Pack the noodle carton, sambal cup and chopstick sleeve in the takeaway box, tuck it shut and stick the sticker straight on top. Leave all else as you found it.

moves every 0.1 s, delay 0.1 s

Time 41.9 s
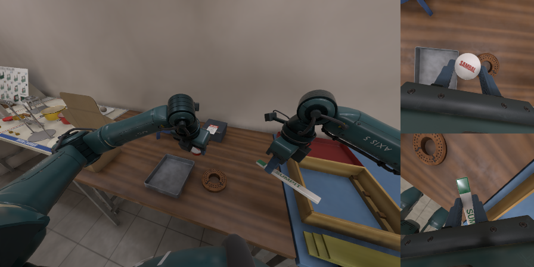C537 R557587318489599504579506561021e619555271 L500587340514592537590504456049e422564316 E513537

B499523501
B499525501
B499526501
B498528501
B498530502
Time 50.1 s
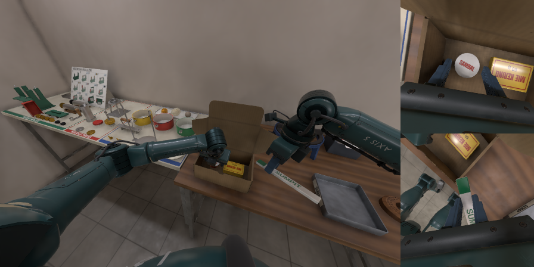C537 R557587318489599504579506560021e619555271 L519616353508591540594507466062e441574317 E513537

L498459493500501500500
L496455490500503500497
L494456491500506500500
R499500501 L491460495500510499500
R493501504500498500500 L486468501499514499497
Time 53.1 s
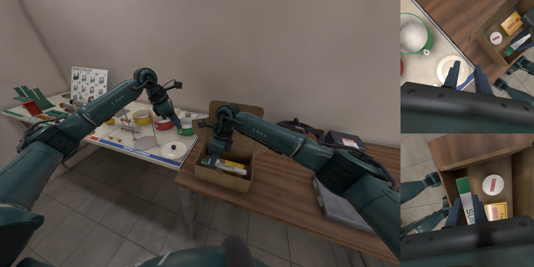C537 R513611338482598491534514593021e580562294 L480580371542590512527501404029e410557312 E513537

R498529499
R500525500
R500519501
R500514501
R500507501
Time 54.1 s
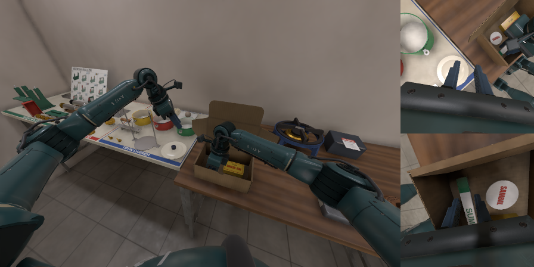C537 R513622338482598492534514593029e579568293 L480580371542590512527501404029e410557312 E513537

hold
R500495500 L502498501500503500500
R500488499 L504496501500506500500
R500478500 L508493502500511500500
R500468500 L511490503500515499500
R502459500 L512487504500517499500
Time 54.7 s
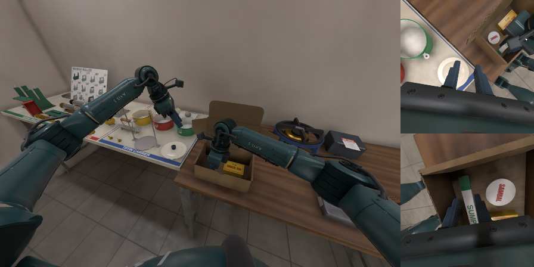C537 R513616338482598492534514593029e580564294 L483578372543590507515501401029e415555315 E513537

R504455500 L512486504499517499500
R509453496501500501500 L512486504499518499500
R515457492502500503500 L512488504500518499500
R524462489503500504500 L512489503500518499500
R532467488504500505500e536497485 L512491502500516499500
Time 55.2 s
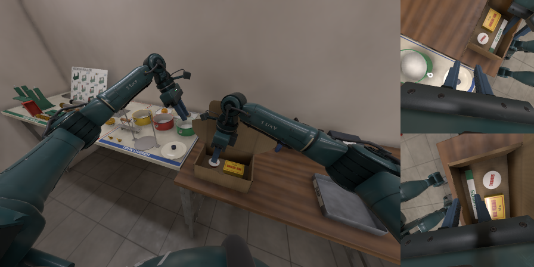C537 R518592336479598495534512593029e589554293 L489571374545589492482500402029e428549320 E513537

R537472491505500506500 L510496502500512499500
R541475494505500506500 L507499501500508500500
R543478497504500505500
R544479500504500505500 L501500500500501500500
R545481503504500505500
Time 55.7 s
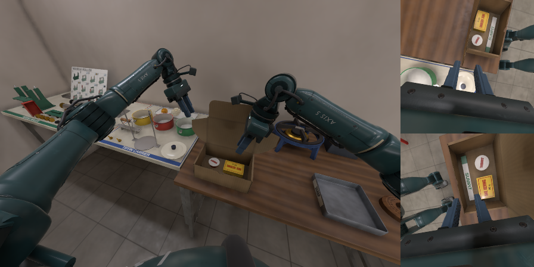C537 R542577333468595504533507594029e609553282 L493570375544588484466500406029e434546322 E513537

R546484506505501505500
R547486509505501505500
R545488512504500505500
R542491517504500505500
R536495520504501504500
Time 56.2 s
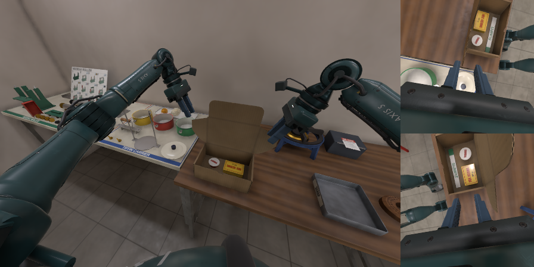C537 R564570338460591512533502594029e619552272 L493570375544588484466500406029e434546322 E513537

R526499519503501503500
R515501515502500502500
R506501508
hold
R500500500
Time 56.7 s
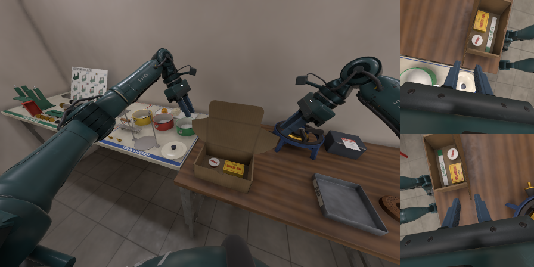C537 R574569345456588515534500594029e619552272 L493570375544588484466500406029e434546322 E513537

hold
R499501501 L500501500
R497506502 L503505501
R494512503501501500500 L507511501500501500500
R490519504 L511519500
R488524505500502500500 L513523499
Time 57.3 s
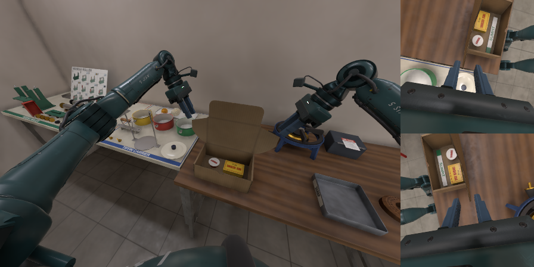C537 R572573346456588517534499594029e619554272 L495573375544588484466500406029e435548322 E513537

R488523504500503500500 L512522497500498500500
R491516502500505500497 L508517496500495500497
R494509499499509499500 L504509495501491502500
R495504497498512498497 L501504494501488503497
R496501496497515496500 L500501494501485505500
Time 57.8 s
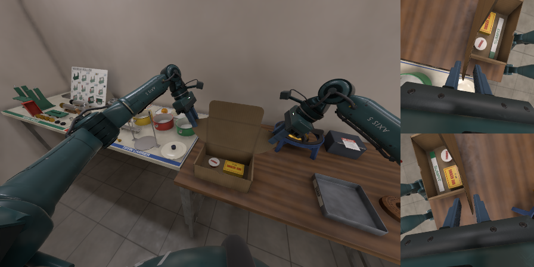C537 R567582347460589521546500589023e618558271 L499582373543590490477500403023e432554321 E513537

R496500495496517495497 L499501494500482506497
R496500495496518495500 L500500494500482507500
R496500495496518495497 L500500493500482507497
R495499495495518495500 L500499493500482507500
R495500495494518495497 L500500493500482507497
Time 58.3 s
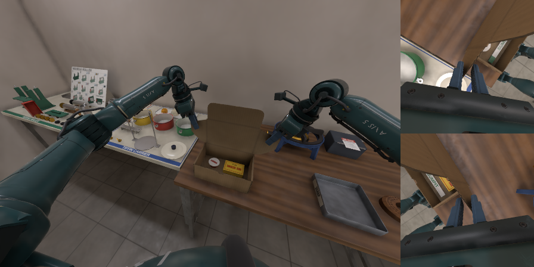C537 R565582344475594524570501571017e617555273 L499582370534594501507499400017e428553320 E513537

R495500496494518496500 L501500494499482507500
R494500496494518496497 L502500494498482507497
R494500497494518496500 L502500494498482507500
R494500497494518497497 L502500493498482506497
R493500497494518497500 L503500493497482506500
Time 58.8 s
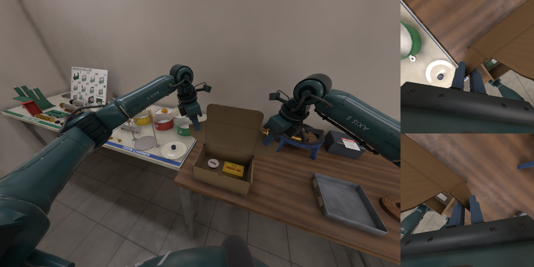C537 R562582342490598519590501544009e613552278 L500582366520598508539499408009e431551321 E513537

R494500497493519497497e489492511 L503500493497481506506
R493500498493518498500e490488510 L505500493497482506500
R494500498494518499505e492485508 L505500493496482505500e511489503
R493501498495518499500e494484506 L506500493497482504500
R492501499497519500497e495485505 L506500493498481503500e507493501
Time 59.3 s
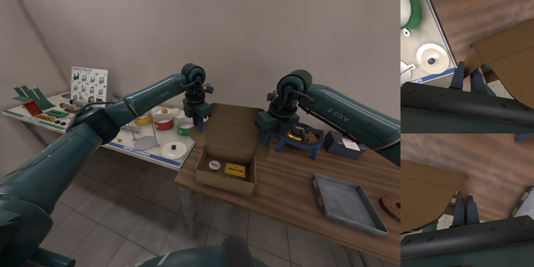C537 R559582341499600509599500512004e608546283 L502582363507600506568500426014e437547322 E513537

R491501498500519500500e496491503 L507501492500481501500e502496500
R491501498503518500500 L507502492503482499500
R491502497505517499500 L506503492505483497500
R490503497506517499500 L506504492506482496500
R490505495508516499508 L506505491507483495500
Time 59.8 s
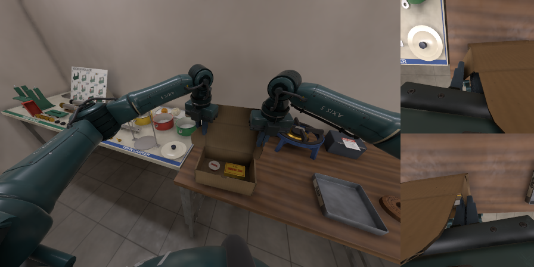C537 R554582340504599512597499477001e607544284 L505582358505599511588501453014e436547322 E513537

R491507494511515498500 L505507491509485494500
R492509493513512497500 L503509490511488493500
R492511493514510497500 L501510490513490492500
R492513492516507496500 L500511490515492492500
R493514492516505495500 L500513490515495492500
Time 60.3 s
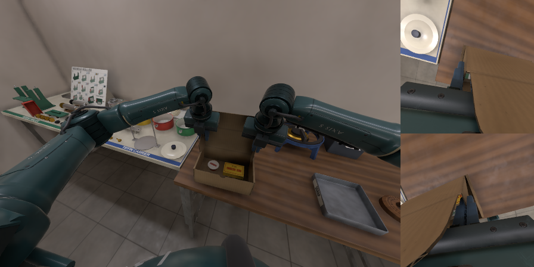C537 R550586336514592537588506453002e609546282 L507586353512592537597496477014e428552320 E513537

R494516492515502494500 L500514491515497492500
R494516493514501494500 L499514492514498493500
R496514494510501495500 L499510494511499494500
R497510496506500497508 L500506497507500496500
L500503499504500498500
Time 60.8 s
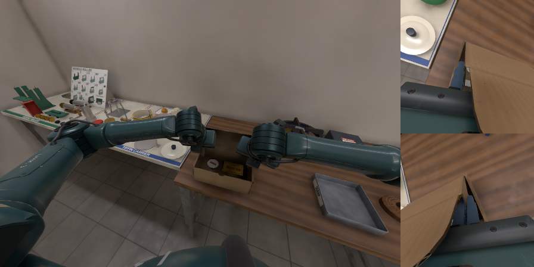C537 R548591332522579557587511452002e609550282 L506592349520580556597490479014e420559317 E513537

hold
hold
hold
hold
hold
L499497498500502502508
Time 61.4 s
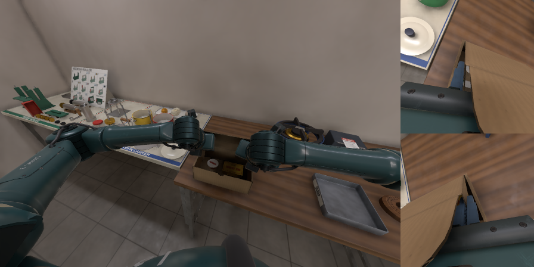C537 R548592332522578558587511452002e609550282 L506592349521579558597490479014e420559316 E513537

L497493495500504503500
R500503500499500499500 L494485489501505503500
L490478484501505504500
R500503500 L485475484502506504500
L481477488502508505500
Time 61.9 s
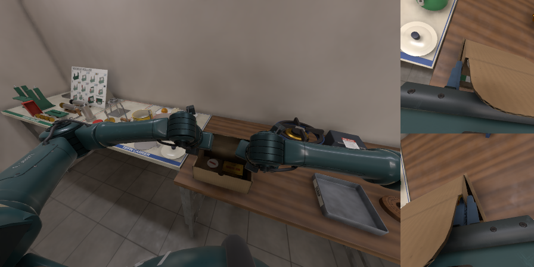C537 R548592332522578558587511452002e609550282 L503585343521579558596496471022e416554316 E513537

L479485494503511506500
L481492501504514507540
L487497504506516506540
L494499505506517505540
L499501504507517504540
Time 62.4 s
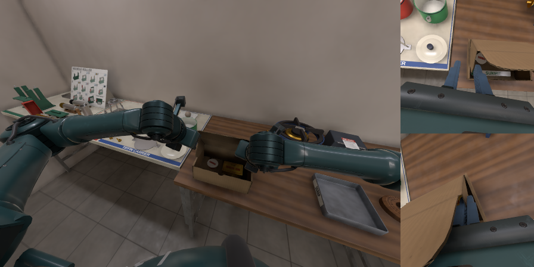C537 R548592332522578558587511452002e609550282 L494578342527576559586509449037e405551310 E513537

L501501504507518504540
L501502504507518503540
L501503504507517503540
L501503503507517503535e487496489
L501503502507518503500
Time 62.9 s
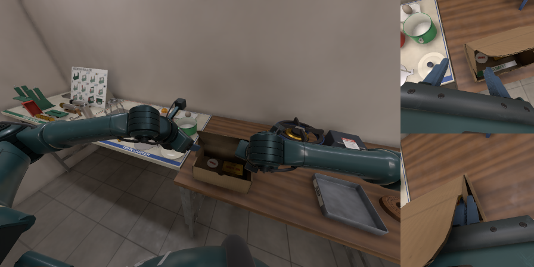C537 R548592332522578558587511452002e609550282 L494579344541571558564523427082e397550304 E513537

L501503501507518503500
L501504501507517503500
L502504501507517503500
L502504501507518504500
L502504500507518504500
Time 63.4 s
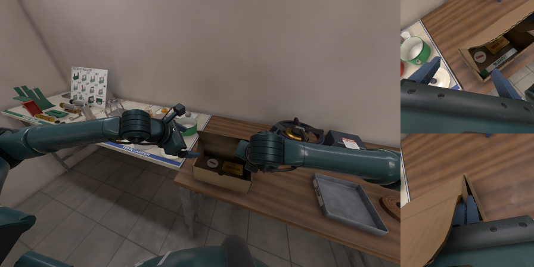C537 R548592332522578558587511452002e609550282 L495581344555566551536537414104e392550298 E513537

L502504500508517503500
L502505500508517503500
L502505500507518503500
L502505501507518503500
L503504501507517503500
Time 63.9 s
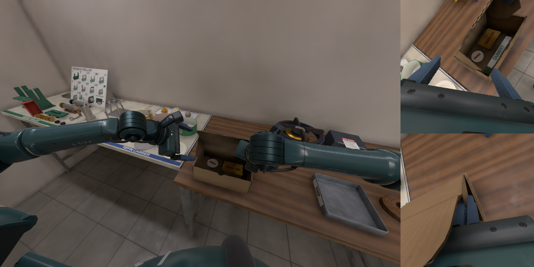C537 R548592332522578558587511452002e609550282 L496583344566563541505550414104e389550296 E513537

L503503501507517503500
L503503501507516503500
L503502501505512503500e502496503
L502502501503508502500
L501500501502504501500
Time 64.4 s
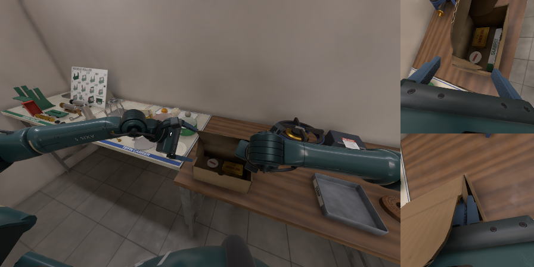C537 R548592332522578558587511453002e609551282 L497585345572563529479560422104e390549297 E513537

hold
hold
L501502502
L503504504501501500500
L506507506501501499500
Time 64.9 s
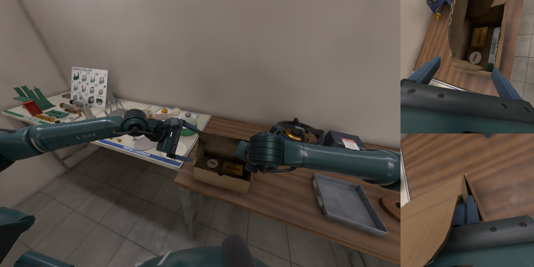C537 R548592332522578558587511452002e609551282 L498586345572563529478560423104e390550297 E513537

L508509507501501499500
L511512508501501499500
L513513507
L514512507
L513511506
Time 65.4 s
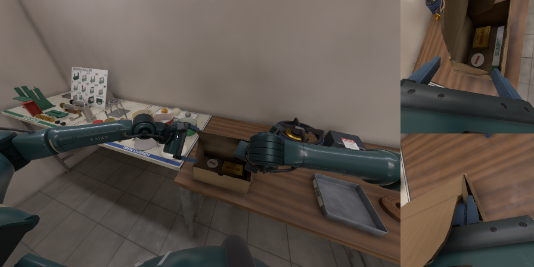C537 R548592332522578558587511452002e609551282 L503591349574561528478562425104e396553302 E513537

L510509504
L507506503
hold
L501501500501500500484
hold
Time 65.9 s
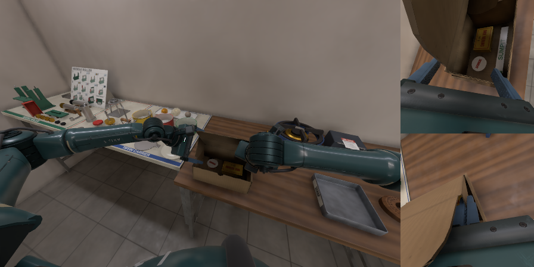C537 R548592332522578558587511453002e609551282 L507594351574561529478562425099e398555304 E513537

L499501499500500500480
hold
L500501499
L500501499500500500490
hold
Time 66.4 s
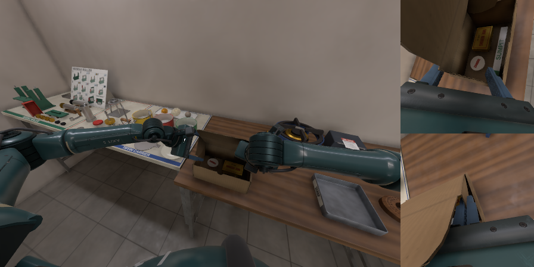C537 R548593332522578558587510452002e609551282 L507594350574561529478562425075e398555304 E513537

hold
R501501501499500500500
hold
hold
R500500500499500499520
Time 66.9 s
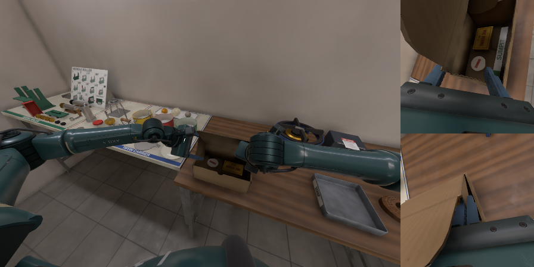C537 R548593332522578558588510453002e609551282 L507594350574561530478563425072e398555304 E513537

R500500499499499499500
R500498498499498498500
R500496496499497497500
R499492494499496497500
R498487490499497498500
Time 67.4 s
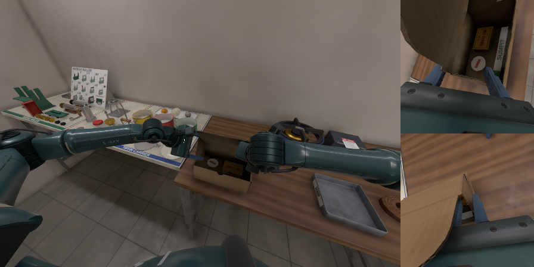C537 R548591330522578558590506457022e609549282 L507594350574561530478563425072e398555304 E513537

R497480485499497498500
R499476480499496497500e503478500
R506478480498493496500e509473492
R515484484498490495540e517478483
R519492491498487494540
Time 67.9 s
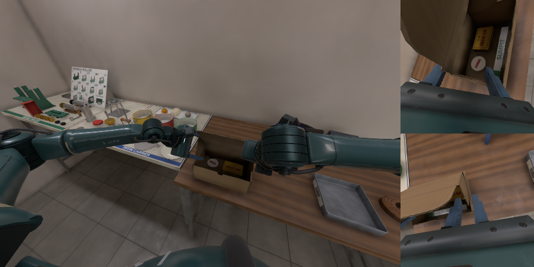C537 R550580321521578559594499467025e613539279 L507594350574561530478563425072e398555304 E513537

R520497498497484495540
R517499504497482496536
R515499507498481498500
R513498509499481499500
R513497511499482499500
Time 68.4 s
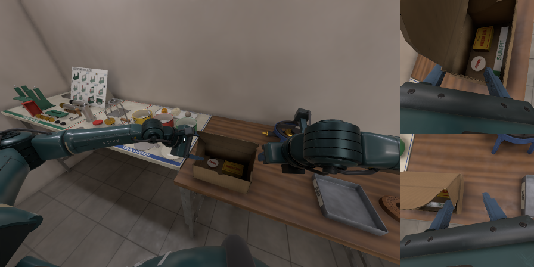C537 R559579323506580560600493500070e626539263 L507594350574561530478563425072e398555304 E513537

R511494511498482498500
R510492511498481498500
R507489512499481498500
R504487512499481499500
R500484512498481499500e502493496
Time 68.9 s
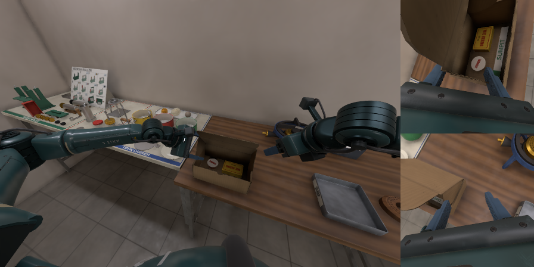C537 R563573330485582556592491537070e631539254 L507594350574561530478563425072e398555304 E513537

R497483511498481498500e499490501
R493483511499482498500e496493507
R490483511499482498500
R485483511498481499500
R482484510498481499500
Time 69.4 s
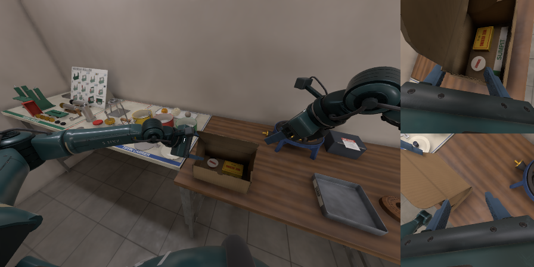C537 R559565335471584547576490564070e628535259 L507594350574561530478563425072e398555304 E513537

R479486510499481498500
R475488511499482498500
R472493511498482498500
R469496512498481499500
R467500512499482499500
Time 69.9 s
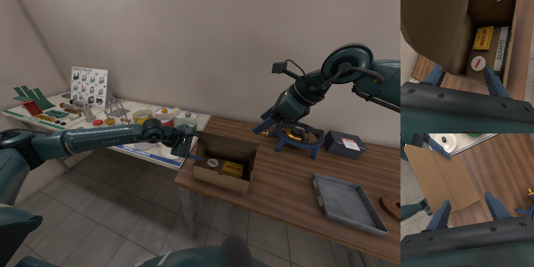C537 R545560341459586532549491587070e619533272 L507594350574561530478563425072e398555304 E513537

R467504512499484499500
R474505509499488499500
R483505506500492499500
R492503503500496500500
hold
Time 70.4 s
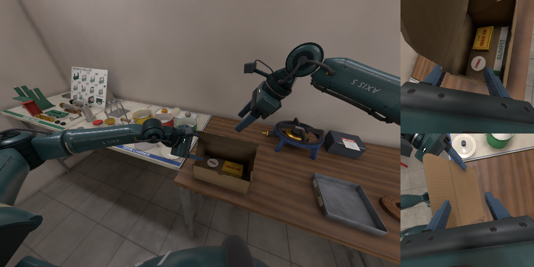C537 R533561345455587522531492595070e609534282 L507594350574561530478563425072e398555304 E513537

hold
hold
R499502497500501500500
R497506492
R496512487500501499500
R496517483499502498500
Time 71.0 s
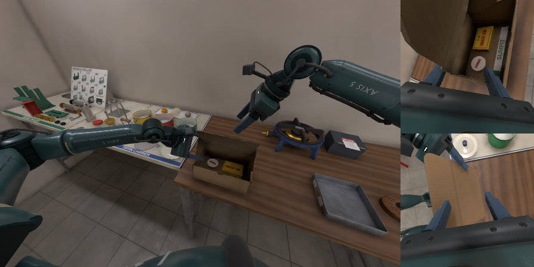C537 R532563342455587522532492594070e611535280 L507594350574561530478563425072e398555304 E513537

R496522484499502496500e505502496
R495526486498501496496e501501499
R497529492498501495500e498503502
R500530497498501494490e498507503
R501528502499501494500
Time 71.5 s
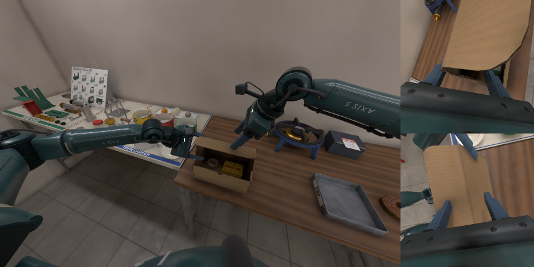C537 R530575335462590521534492594062e611536280 L507594350574560530478563426072e398555304 E513537

R503525506499501494500
R503519508501500494500
R503514508504500494490
R502509507505500496500
R502504505505500497500
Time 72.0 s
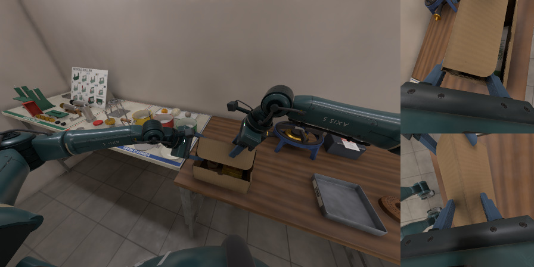C537 R531586338472593524533486593046e609539282 L507595350574560530478563426072e398555304 E513537

hold
hold
L500501500498501501521
hold
L499499500498502501500
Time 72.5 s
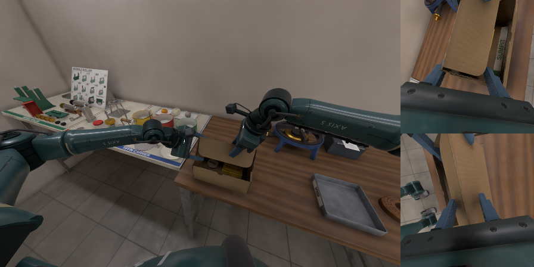C537 R532586339473593527533483593046e609539282 L507595350574561529478562425079e398555304 E513537

L496495500
L489489499498501501500
R500501500501500500500 L482484498497501501500
R499503499503500499500 L479482501494501502500
R499506498506500497500 L480482507491501503500
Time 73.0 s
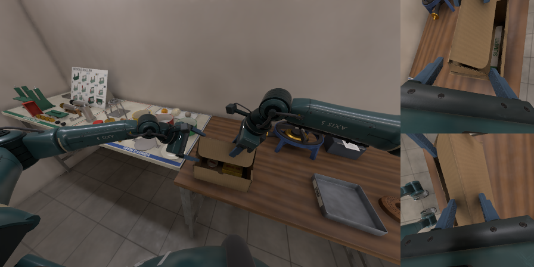C537 R532586339473592528533482592046e609539282 L501590349573564525475559423093e394552301 E513537

R498510496510500495500 L487483515487501505500
R498513494514500494500 L497486521485502506500
R498516492517500494500 L508488524484502507500
R498516492517500494500 L515490524483501507500
R497515492512500496500 L519492521484501506500
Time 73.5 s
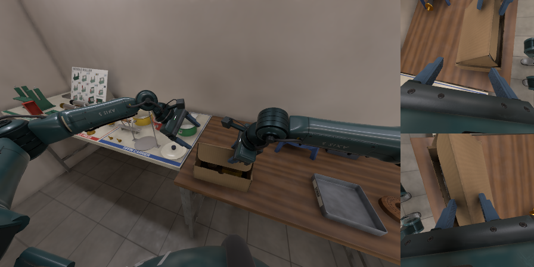C537 R531592335482585549531457585046e611541281 L499582359567574505468534412093e406548311 E513537

R497514492506500498522 L521494517486501505500
R497512492497499501500 L517497512489501505500
R497508493489500504500 L512499507493500503500
R497506494485500506500e501498500 L506499504497500501500
R497506494484500506500e501498500
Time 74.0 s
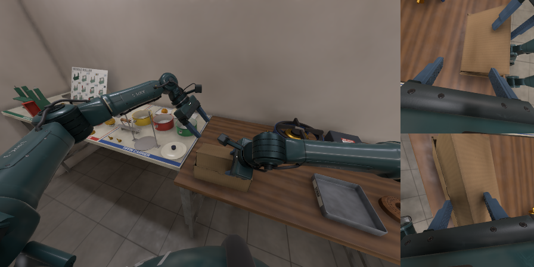C537 R529598331481586548531459586069e610543281 L508580365561578487465512407093e422545319 E513537

R497509493486500505500
R497514493489500504500
R498515495
R499514497498500501500
R499511498
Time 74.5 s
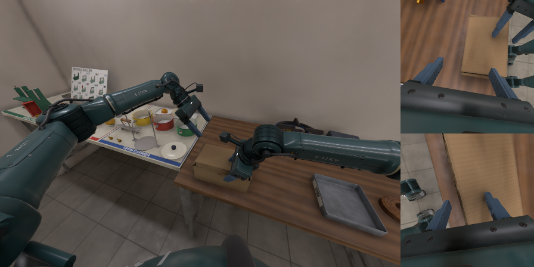C537 R528604328475592531533478592069e610546281 L508580366561578487464512407093e422545319 E513537

R500507499
R500503500
hold
hold
hold
